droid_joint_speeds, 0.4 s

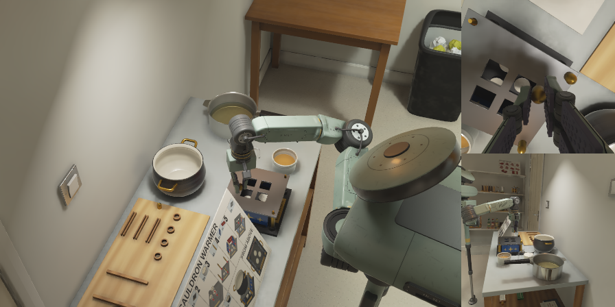R joints 76 106 -68 115 -66 102 -87, 614 -98 163, 1 0 -100, 74 68 1, 15. Torso joints 609. Base. Camera 46 905 1506, 36 -59 -72, -86 -51 -1

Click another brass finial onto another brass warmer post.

[0.55, -0.02, 0.34, 0.60, 0.31, -0.02, 0.60, 1.00, 0.000, 0.000, 0.000, 0.000]
